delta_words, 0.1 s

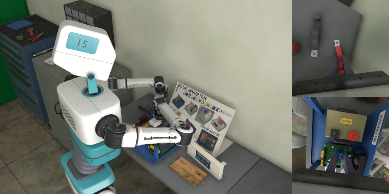R 42 1228 1311, 0 100 0, 73 -1 68, 24. L 76 1263 1676, 12 95 29, 38 -31 87, 20. Base. Camera 1285, -2 58 82, 100 4 0

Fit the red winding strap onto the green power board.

R down 8 tipaway 0 close 24 L right 1 down 1 close 20 B500500500
